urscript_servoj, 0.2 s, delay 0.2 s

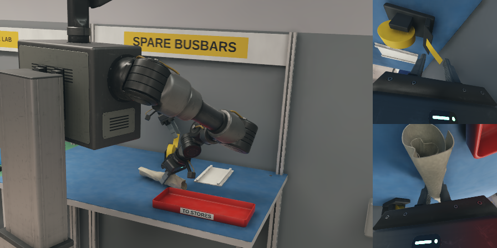R joints 60 19 -88 88 -49 -10 54, 472 23 903, -2 57 -82, -100 -4 0, 20. L joints 83 16 -104 35 -49 26 56, 752 207 1006, 26 -43 -87, 88 47 3, 44. Torso joints 880. Base. Camera -697 -1003 1514, 76 60 -23, 63 -78 4
servoj([1.0451, 0.3264, -1.5380, 1.5434, -0.8513, -0.1754, 0.9424]) # right
rq_move(210) # right
servoj([1.4436, 0.2848, -1.8135, 0.6035, -0.8570, 0.4564, 0.9750]) # left
rq_move(154) # left
set_torso([0.880])
set_base([0.000, 0.000, 0.0000])

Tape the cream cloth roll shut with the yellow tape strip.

servoj([1.0454, 0.3280, -1.5370, 1.5453, -0.8510, -0.1740, 0.9425]) # right
rq_move(221) # right
servoj([1.4444, 0.2787, -1.8194, 0.5915, -0.8572, 0.4665, 0.9728]) # left
rq_move(182) # left
